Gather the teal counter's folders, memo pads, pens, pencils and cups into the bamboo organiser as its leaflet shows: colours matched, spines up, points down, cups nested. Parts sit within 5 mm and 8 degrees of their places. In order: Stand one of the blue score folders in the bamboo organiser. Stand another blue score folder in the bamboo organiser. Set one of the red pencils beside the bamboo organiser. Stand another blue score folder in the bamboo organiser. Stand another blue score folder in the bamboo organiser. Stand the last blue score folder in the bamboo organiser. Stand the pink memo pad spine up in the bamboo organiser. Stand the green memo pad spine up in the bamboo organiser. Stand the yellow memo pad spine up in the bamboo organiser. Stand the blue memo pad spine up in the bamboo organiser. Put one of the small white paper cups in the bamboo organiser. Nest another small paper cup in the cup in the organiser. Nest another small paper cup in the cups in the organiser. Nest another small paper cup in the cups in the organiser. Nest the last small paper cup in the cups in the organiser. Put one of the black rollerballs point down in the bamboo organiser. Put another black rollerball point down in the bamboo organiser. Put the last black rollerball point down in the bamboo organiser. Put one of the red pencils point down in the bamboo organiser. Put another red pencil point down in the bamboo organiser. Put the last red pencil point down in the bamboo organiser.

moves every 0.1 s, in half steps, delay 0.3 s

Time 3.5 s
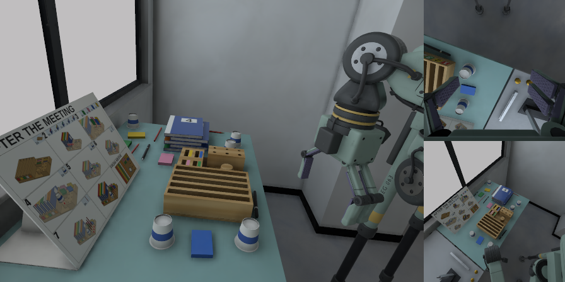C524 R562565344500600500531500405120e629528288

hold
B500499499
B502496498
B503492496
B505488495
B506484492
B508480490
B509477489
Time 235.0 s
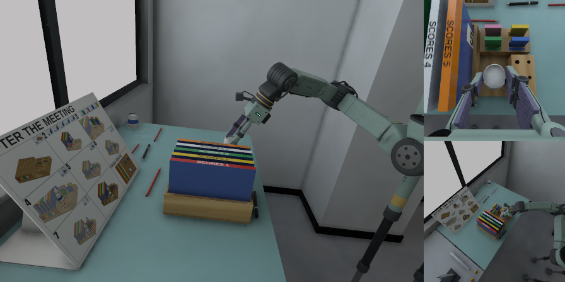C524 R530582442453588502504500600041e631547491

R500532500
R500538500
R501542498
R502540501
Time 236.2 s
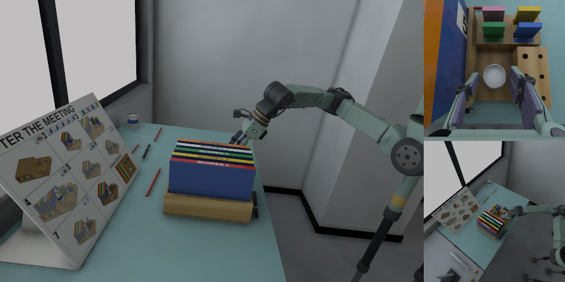C524 R530596441453588502504500600056e632554492

R500484500
R500468500
R500452500
R500444500
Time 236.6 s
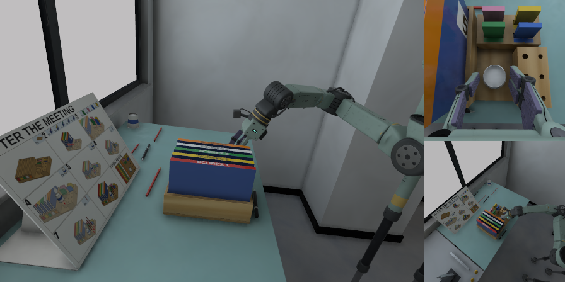C524 R530596441453588502504500600056e632554492

R500450500
R500466500
R500482500
hold
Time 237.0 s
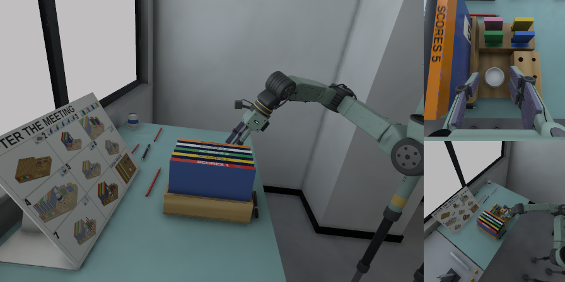C524 R530587441453588502504500600056e632549491

hold
hold
B502499500
B507495500
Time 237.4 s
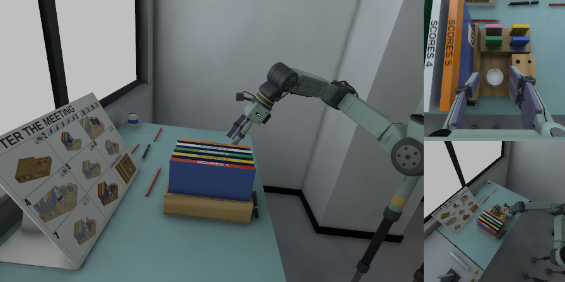C524 R530582441453588502504500600056e631547491

B515489500
B523482500
B531476500
B538471500
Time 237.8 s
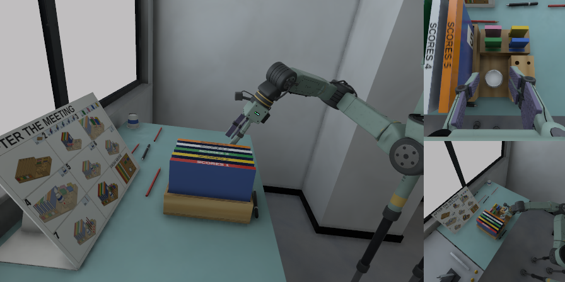C524 R529582442453588502504500600056e630547492

B544467500
B549463500
B553460500
B555458500
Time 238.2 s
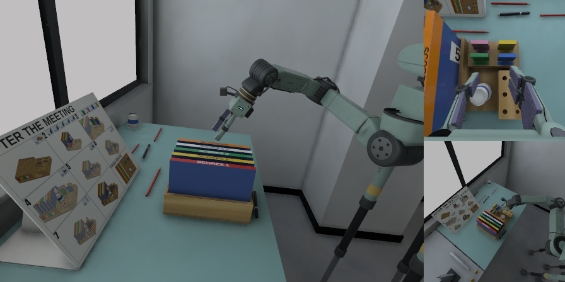C524 R516582454453588502504500600056e619547502

B555458500
B557458500
B555459500
B553460500
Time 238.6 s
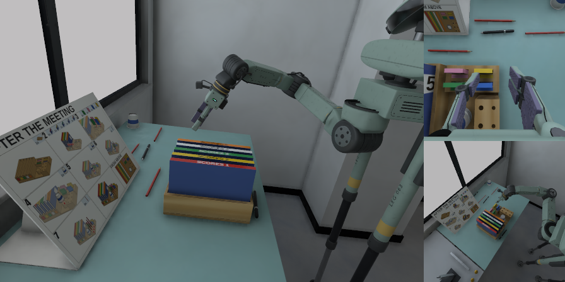C524 R494582472453588502504500600056e598547520

B550462500
R499502502 B544467500
B539471500
B534474500
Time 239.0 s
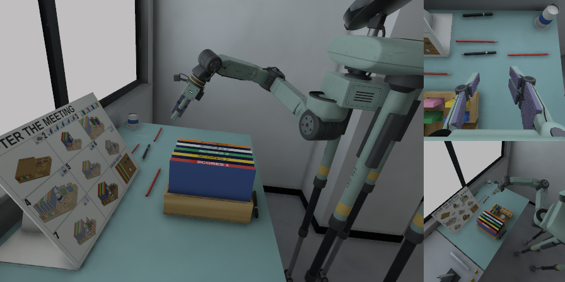C524 R472582492453588502504500600056e576547539

B526480500
B518486500
B510492500
hold
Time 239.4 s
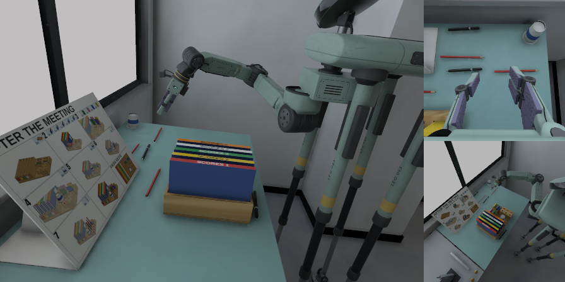C524 R457583505453589502504500600056e560547553

hold
hold
hold
hold
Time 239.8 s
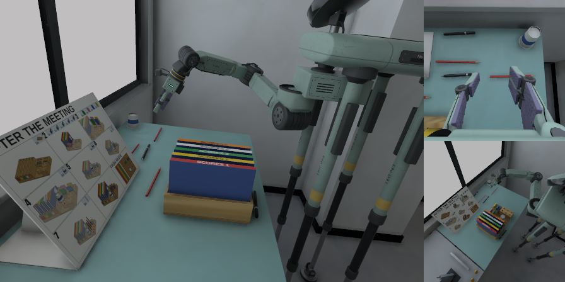C524 R454583508453588502504500600056e555547558

R488504511500494500500
R472508525500488500504
R454516542499482497500
R438522555499474497500
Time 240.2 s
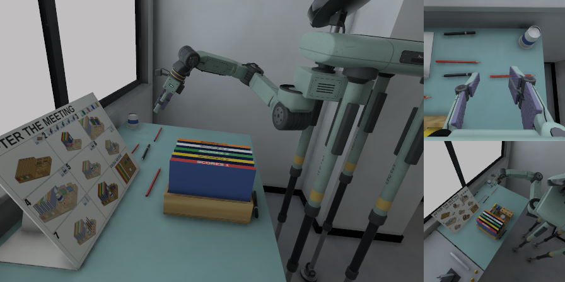C524 R454582508453588502503500600056e555547557

R428524563500470500500
R424524570500468500500
R422526573502468501500
R424528570501468503500
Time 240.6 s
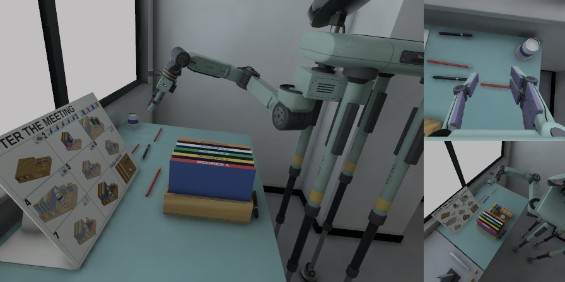C524 R443586518455589494488501599060e552552557

R426526567501470503500
R436522559501474503500
R453520544502482504500
R468516527501488503500
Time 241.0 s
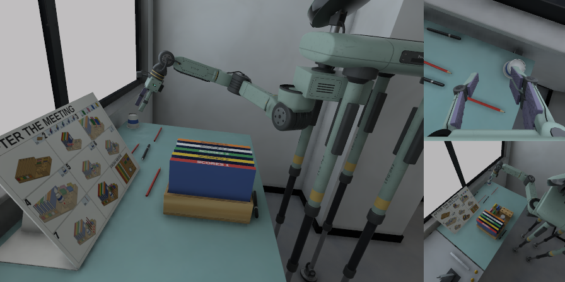C524 R427592533458589483465501594060e541559553

R485508512501494503500
R495502504
hold
hold
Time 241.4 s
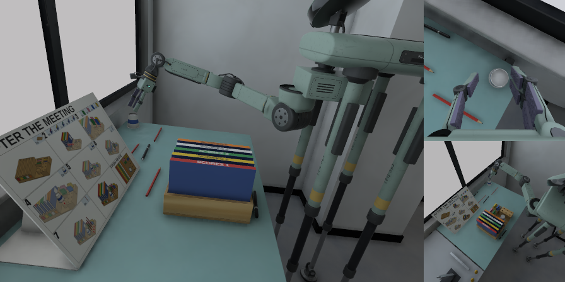C524 R418595541459589477453501588060e531562547

hold
hold
hold
R501498498
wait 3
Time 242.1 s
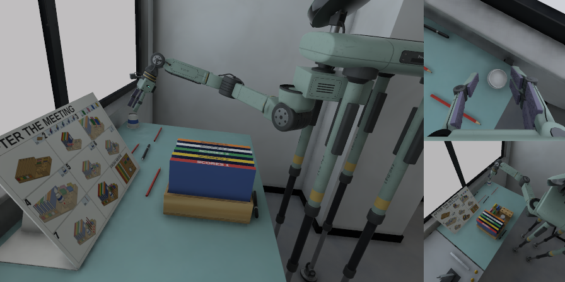C524 R418596541459588478453500588060e531562547

R497514508
R496528514
R497542512
R497546508
R500540504
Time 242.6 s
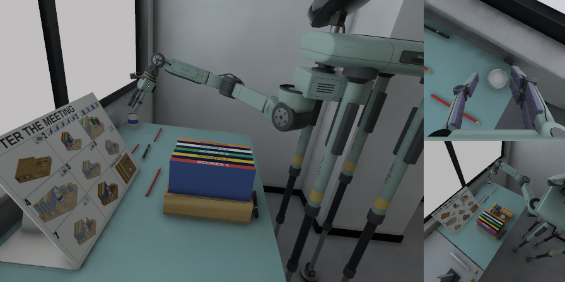C524 R418596541459588478453500588060e531562547

R499528502
R500516500
hold
hold
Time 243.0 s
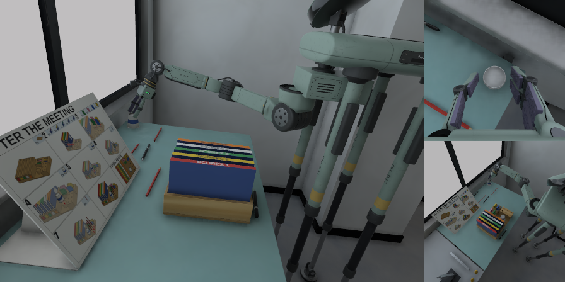C524 R417605543459588478453500588060e531567547

R500498500500500500480
hold
hold
hold
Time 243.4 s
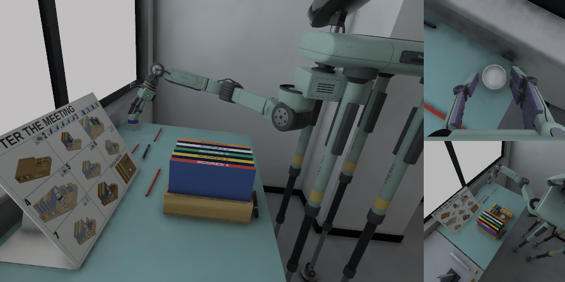C524 R417607543459588478453500588060e531568547

hold
hold
hold
R500502500500500500496
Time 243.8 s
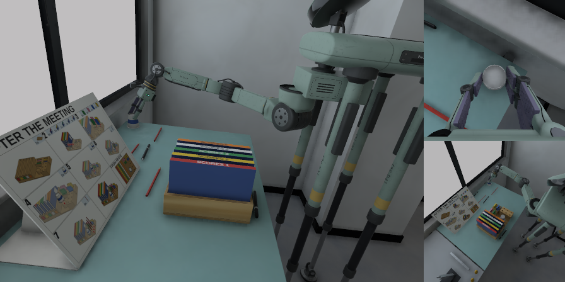C524 R417607543459588478453500588044e531568547

R500502500500502500490
hold
R500502500500500500510
hold
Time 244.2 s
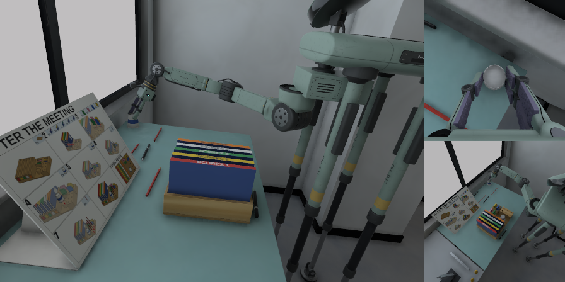C524 R417607543459588478453500588042e531568547

R500500500
hold
R500498500500500500491
R500500500
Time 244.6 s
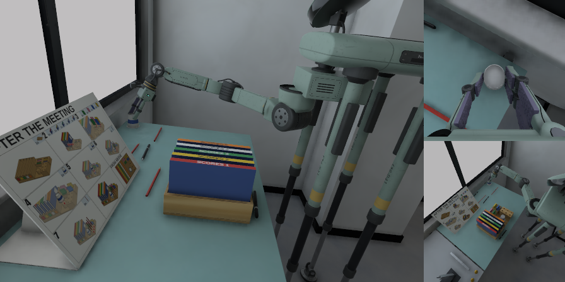C524 R417607543458588478454500589044e532568547

hold
hold
hold
hold
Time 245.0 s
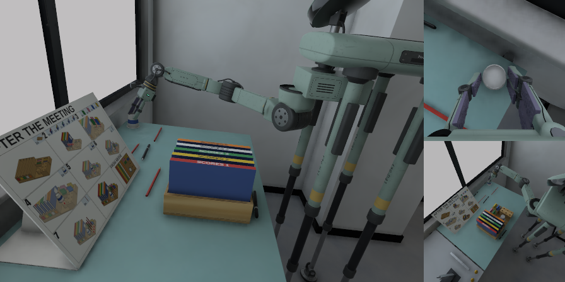C524 R417607543458588478454500589047e532568547

hold
hold
hold
hold
hold
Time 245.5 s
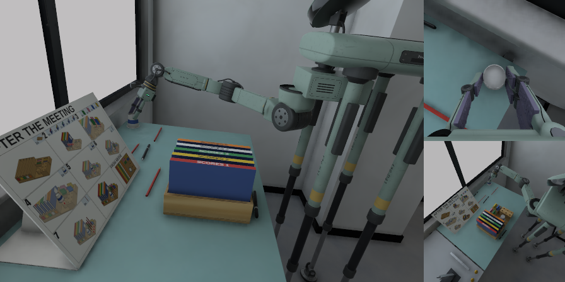C524 R417607543458588478454500589042e532568547

R502486497500498500500
R507472493502492501500
R527466477505476503500
R547466456507462504500
R565466439507456504500
R573466430508454503500
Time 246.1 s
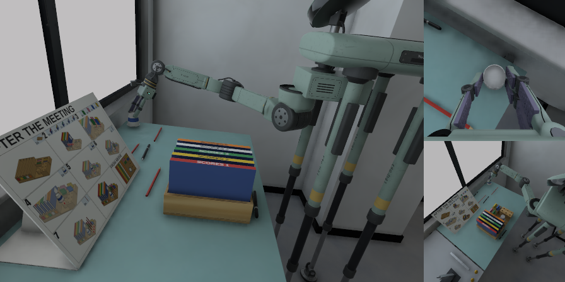C524 R418603542459588477450499586042e532566548

R581470426506454502500
R582472424503456502500
R579474425502458501500
R579474425503456499500
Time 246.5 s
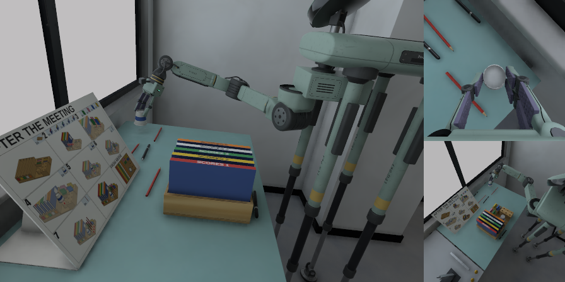C524 R432596529464589470426492566042e540565553

R580476423503456499500
R582478424502456501500
R581478426500456500500
R582476424498456499500
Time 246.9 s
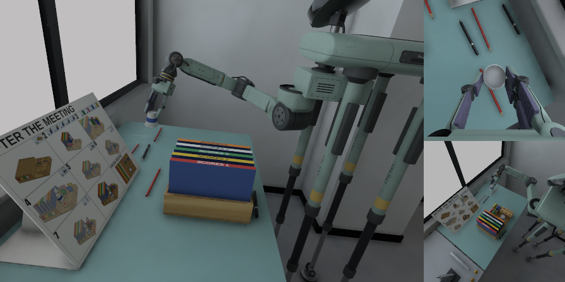C524 R449591513473589464409489540042e548565557

R580476423499458497500
R580476423499458497500
R579476425497458498500
R582476424495458497500
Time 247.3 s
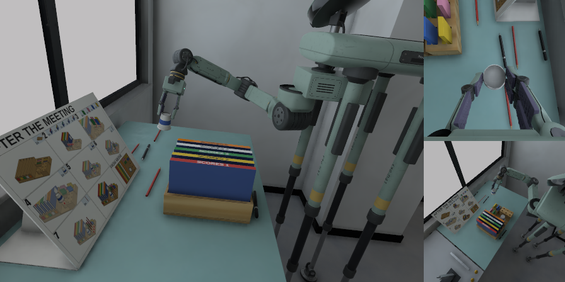C524 R466586498484589458401488511042e552565559

R580478423495460497500
R580478423498460496500
R580480423498458496500
R579482425497458493500
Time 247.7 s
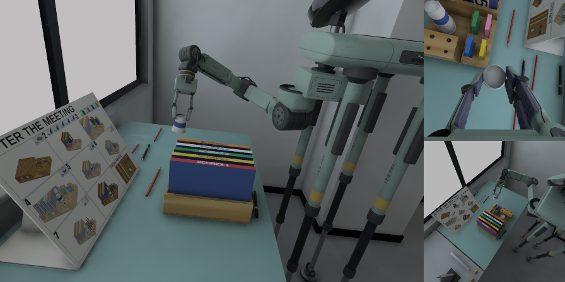C524 R483581482498589454402489482042e551565558

R582488424497456493500
R585492424500454493500
R584500425501454491500
R581506426503454492500
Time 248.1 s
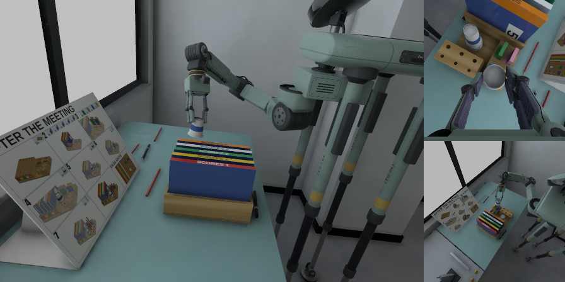C524 R500577466514588455412491454042e545564556

R575512432504456493500
R567516441506460494500
R550516456506470494500
R533514471503480495500
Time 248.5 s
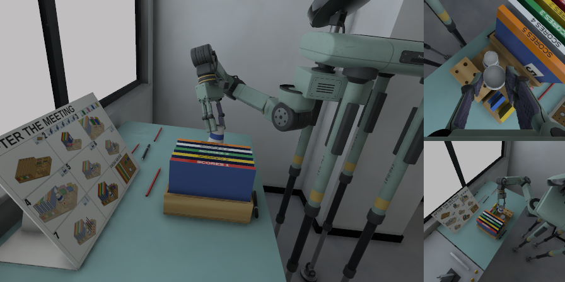C524 R517577451531588464431495428042e533563548

R514506485501490498500
hold
R500500500
hold
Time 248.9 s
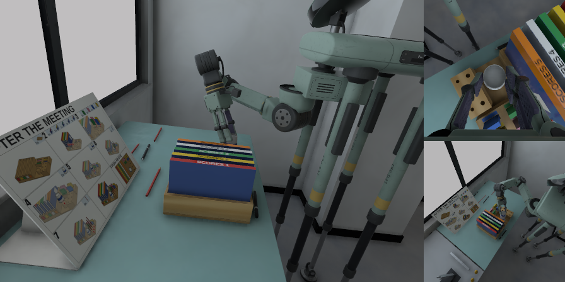C524 R526580443540588475446500416042e523561540

hold
hold
R498510499
R498520499
R498528499
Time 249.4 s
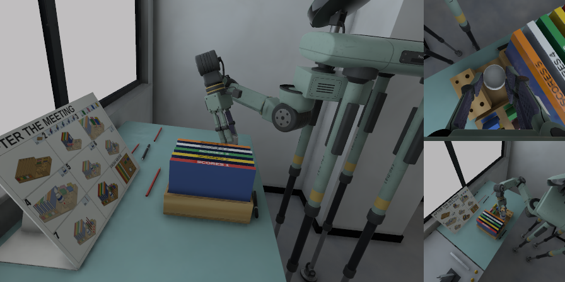C524 R526580443540588475447500415042e522561539

R500532500
R500540500
R500544500e508522510
R500538500
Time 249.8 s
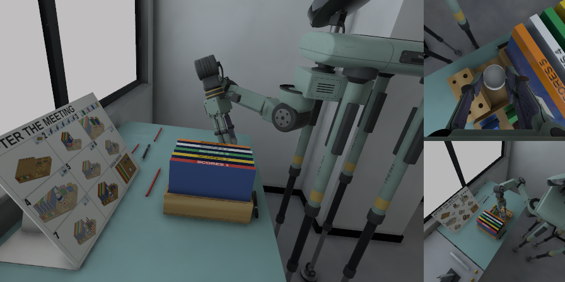C524 R526585443540588475447500415042e522564539

R500530500500500500514
R500516500
hold
hold
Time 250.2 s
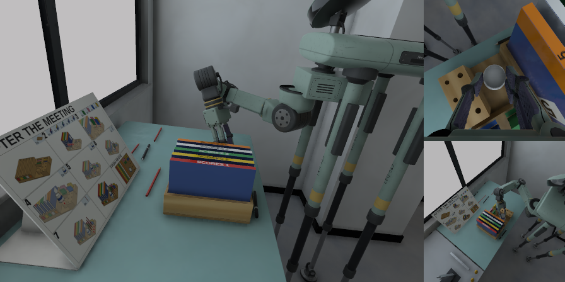C524 R526593443540588475447500415042e523568540

hold
hold
R500492500
R500484500
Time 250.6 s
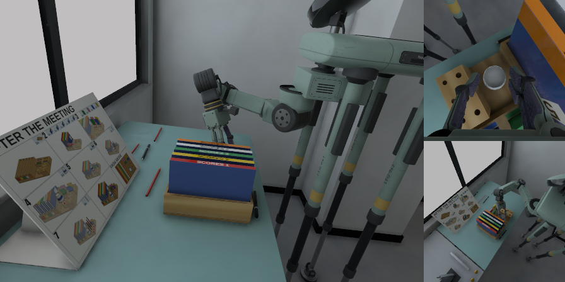C524 R526594443540588475447500415056e523570541

R500482500
R500484500
hold
hold
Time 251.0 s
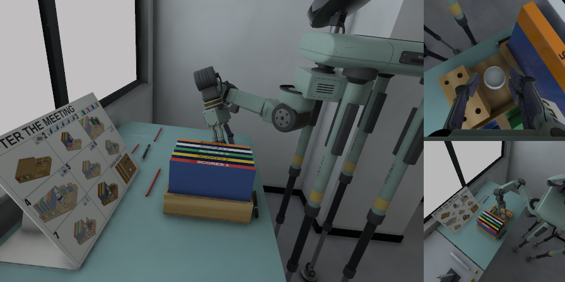C524 R526592443540588475447500415056e523568540

hold
hold
R490496505499510502500
R479492510498520503500
R465488518495534504500
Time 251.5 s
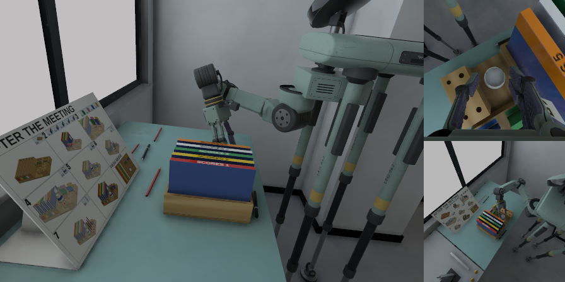C524 R526591443540588475447500415056e523567540

R453488522494544506466
R445492526494554506500
R443496525494556506500
R444500524492558505500
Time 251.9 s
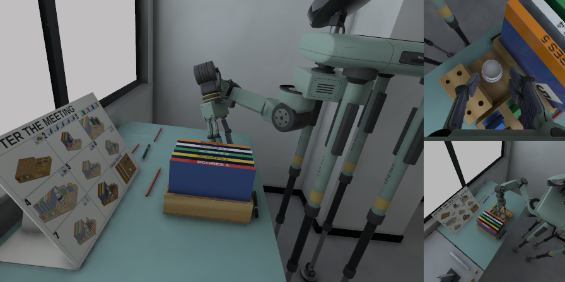C524 R521589445533588466432497426056e527567544

R444502524493558503500
R447504523492558502500
R445504522491558499500
R448504521491558499500
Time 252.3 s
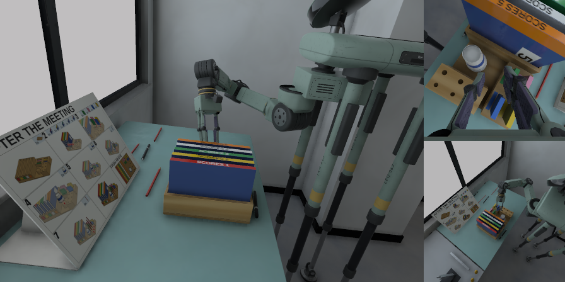C524 R509588450513587453409492460031e539568553

R448504521492558497500
R451504521491558496500
R454504520490556494500
R454504520488558492500
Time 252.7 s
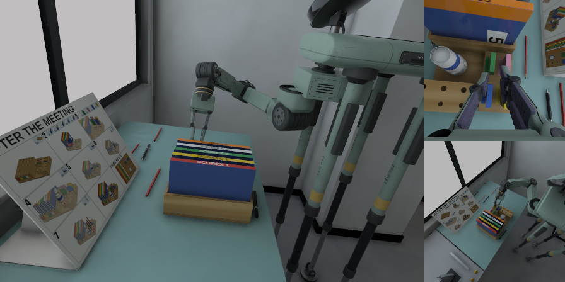C524 R497589455492584447400491502022e549568558

R454506520489558491500
R457508520489556491500
R458508521489558491500
R461508520490556489500
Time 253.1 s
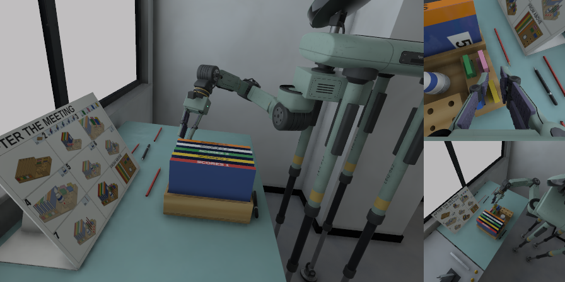C524 R487590459474581448410499543022e556566560

R461510520489556488500
R461514520490556486500
R464516522490558486500
R465516521488558485500
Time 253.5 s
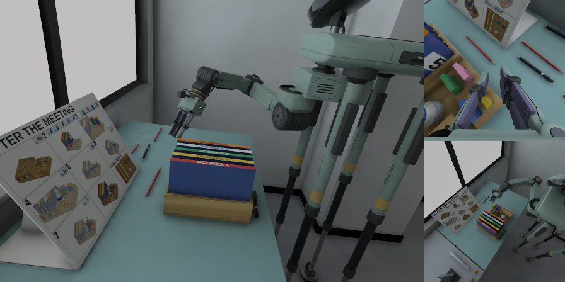C524 R478592463460580455434509575022e558560561

R468518520488556485500
R469518518491554485500
R471518519489556484500
R470516521490556482500
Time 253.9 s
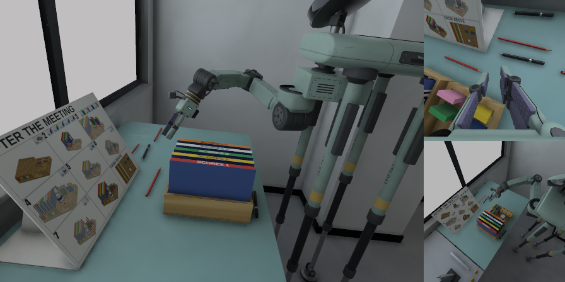C524 R471595468453581466471522593022e556554559

R470518521490556482500
R472516518490556479500
R472516518490554479500
R475514517491552477500
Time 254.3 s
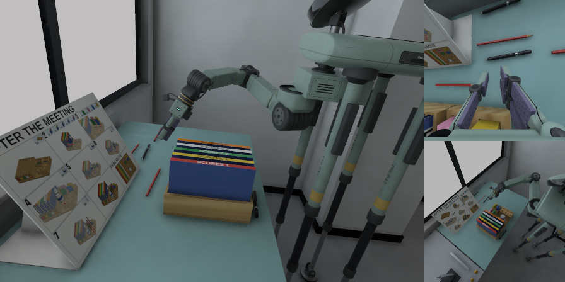C524 R464599472452586480513530595022e551549556

R475514517491554477500
R476512515492554476500
R476510515492552476500
R476510515493552474500
